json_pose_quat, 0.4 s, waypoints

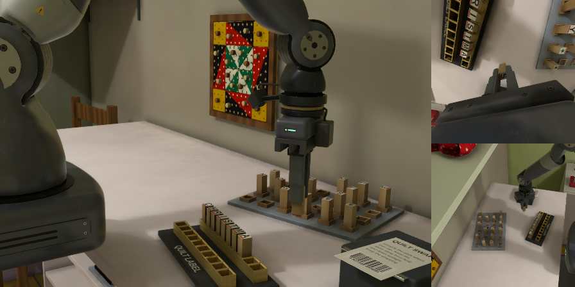R 444 -160 109, 0 0 -100, 85 53 0, 15. Base. Camera -77 -730 351, 53 82 -21, 84 -54 1
{"arm": {"position": [0.444, -0.160, 0.109], "rotation": [0.000, 0.486, 0.874, 0.002], "gripper": 0.015}, "base": [0.000, 0.000, 0.000]}

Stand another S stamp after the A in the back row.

{"arm": {"position": [0.365, -0.176, 0.102], "rotation": [-0.002, 0.704, 0.711, 0.001], "gripper": 0.000}}
